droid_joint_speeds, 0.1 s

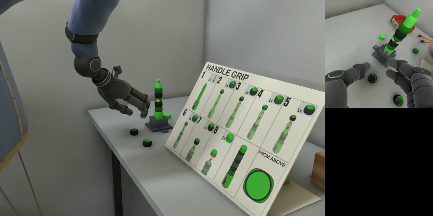R joints 122 -2 -114 139 -51 -39 -107, 504 223 85, 49 48 -72, 83 -52 22, 38, tips 0 -31 177, 15 29 178, -15 30 178. Torso joints 546. Camera 521 -776 431, 7 94 -32, 100 -8 0

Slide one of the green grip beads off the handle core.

[0.30, 0.15, 0.31, -0.16, -0.11, 0.60, 0.02, 0.75, 0.000, 0.000, 0.000, 0.000, 0.000, 0.000, 0.000, 0.000, 0.000, 0.000]
